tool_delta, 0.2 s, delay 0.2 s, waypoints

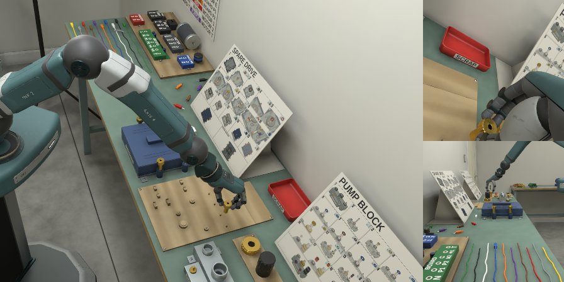R 175 1017 862, 3 100 0, 100 -3 -7, 17, tips 15 30 124, 24 62 125, 6 63 126. Base. Camera 1109, 8 67 74, 99 -12 0

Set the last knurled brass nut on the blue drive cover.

R576445469501500485485t501510497i499496499m500495499 B500500500
